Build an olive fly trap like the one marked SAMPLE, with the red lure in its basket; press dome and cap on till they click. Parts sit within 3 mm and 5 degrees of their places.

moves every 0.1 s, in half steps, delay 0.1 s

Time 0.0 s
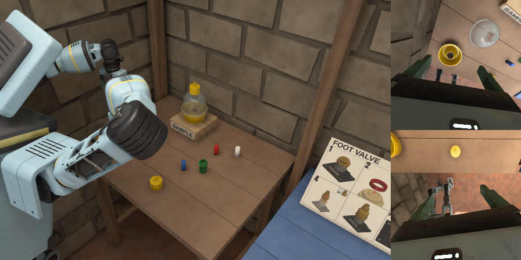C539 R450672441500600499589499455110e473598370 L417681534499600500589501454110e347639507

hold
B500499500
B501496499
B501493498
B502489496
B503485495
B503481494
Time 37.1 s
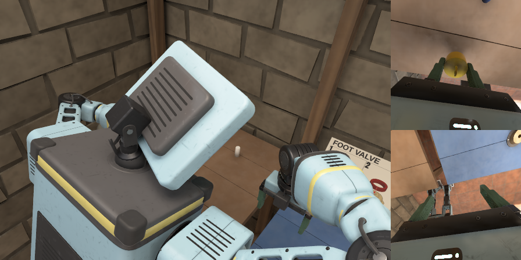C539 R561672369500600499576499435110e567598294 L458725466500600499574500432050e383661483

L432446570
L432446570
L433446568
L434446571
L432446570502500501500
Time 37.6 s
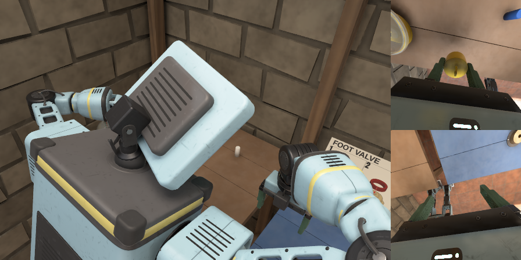C539 R561672369500600499576499435110e566598294 L442711483500600499574499432050e367654475

L432446570
L432446570
L432448570
L435448569
L434448571
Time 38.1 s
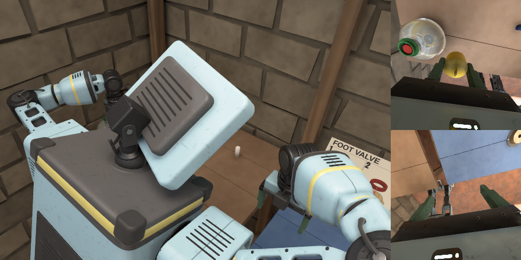C539 R561672369500600499576499435110e567598294 L422695505500600499573499432050e356650466

L431450571
L433460568
L448490554
L468516536
L485518519
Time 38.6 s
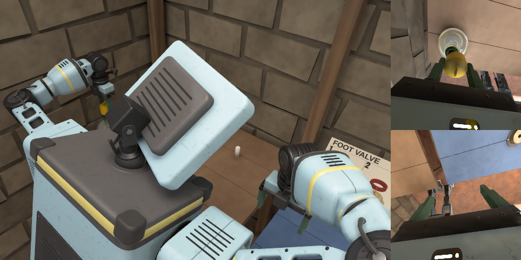C539 R561672369500600499576499435110e566598295 L408688520500600499573499432050e355649466

hold
L500502500
hold
L500502500
L500514500
L501526498
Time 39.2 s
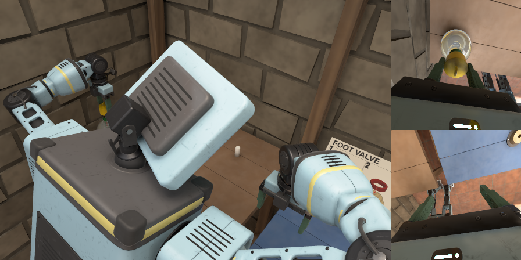C539 R561672369500600499576499435110e566598295 L406690521500600499573500432050e355649465

L501534498
L502534501
L500534500
L500532500
L500526500
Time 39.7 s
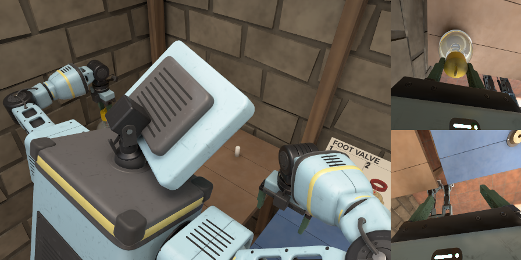C539 R561672370500600499576499435110e566598295 L407700521500600499573500432050e354650465

L500522500
L500520500
L500518500
L500518500500500500500
hold
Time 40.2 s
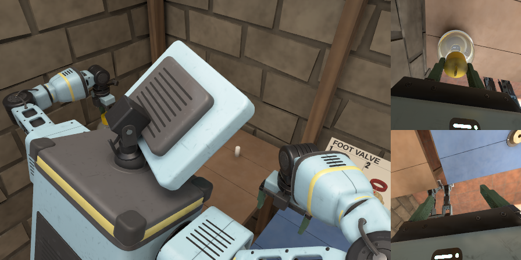C539 R561672369500600500576499435110e567598295 L407703521500600500573500432050e354650464

L500510500
L500504500
L500496500
L500490500
L501488498
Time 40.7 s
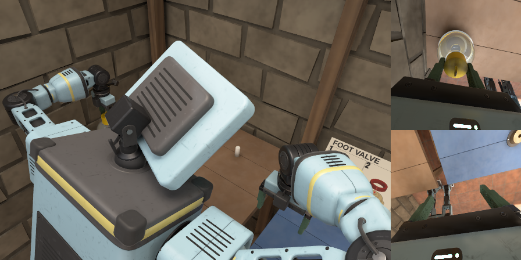C539 R561672370500600499576499435110e567598295 L406703521500600500573500432050e354650464

hold
hold
hold
L499506502
L500510500
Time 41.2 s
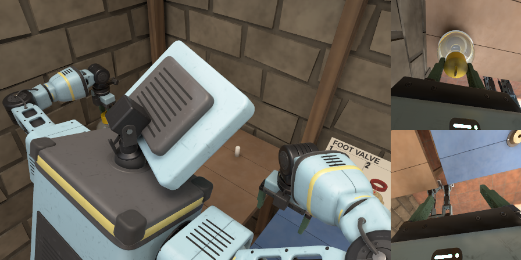C539 R561672370500600499576499435110e566598294 L407702521500600500573500432050e354650464

L500508500
L500502500500500500525
hold
hold
hold
